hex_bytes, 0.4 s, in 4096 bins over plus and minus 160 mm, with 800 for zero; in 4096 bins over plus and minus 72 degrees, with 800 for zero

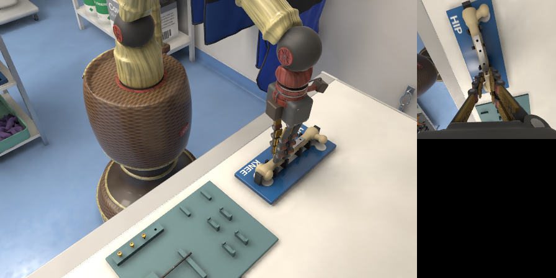R 170 651 596, 0 100 -1, 50 -1 -86, 14. Base. Camera 730, 0 72 70, 100 0 0

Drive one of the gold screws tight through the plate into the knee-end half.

81D83D7FE80180925DE54800800800
